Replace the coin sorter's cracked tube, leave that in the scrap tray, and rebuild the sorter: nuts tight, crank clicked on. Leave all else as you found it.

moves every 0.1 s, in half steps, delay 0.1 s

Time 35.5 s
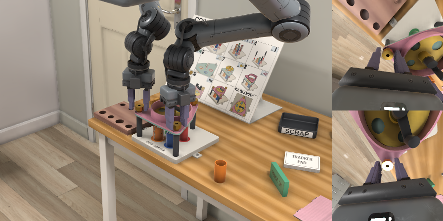C526 R513665562500600500596500527038e584577547 L484665592500600500591500459038e482568662

R499498502500608500500e497500505 L501500502501608502500e498500501
R499500498500608500500e498496507 L499500498500608500500e498500501
R500500500500608500500e499500502 L498500501500608500500e498500501
R500500500500610500500e499500502 L500500500500610500500e496502501
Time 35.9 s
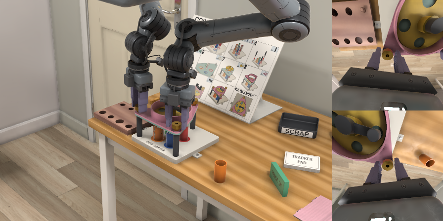C526 R513665562500600500579500438038e584578547 L484665592500600500521500402038e482568662

R500500500500610500500e498496509 L500500500500610500500e502498499
R500500500500608500500e499500502 L500500500500608500500e498500501
R500500500500608500500e500500500 L500500500500608500500e500498500
R500500500498610501500e499502496 L500500500500608500500e498498501
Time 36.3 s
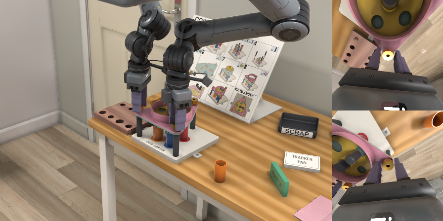C526 R513665562500600500517500401038e584577548 L484665592500600500450500413038e482568662

R501500502500610500500e500502500 L501500502500610500500e496502501
R500500500500608500500e499502498 L500500500500610500500e502498501
R499500498500608500500e502496506 L499500498500608500500e498500501
R502500499500610500500e499500498 L500500500500608500500e500500500
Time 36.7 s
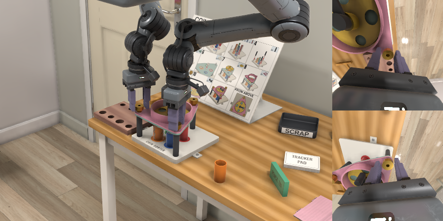C526 R513665562500600500438500421038e584577548 L484665592501600500402501479038e482568663

R501500502500610500500e500500500 L498500501501610502500e500500500
R499500498500608500500e498504494 L500498500500610500500
R500500500500604500500 L500500500500604500500
R500500500500582500500 L500500500500582500500
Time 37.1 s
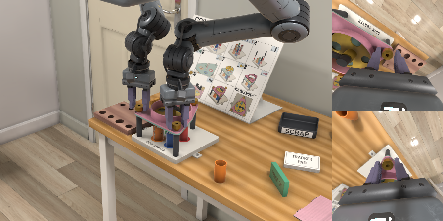C526 R513665562500600500400500492038e584579545 L484665592500600500418500558038e486565662

R499500498500558500500 L501500498500558500500
R498500501500548500500e499508490 L500500500501546502500
R500500500500544500500 L499500498500544500500e543468482
R500500500500538500500 L502500499500538500500e579438457
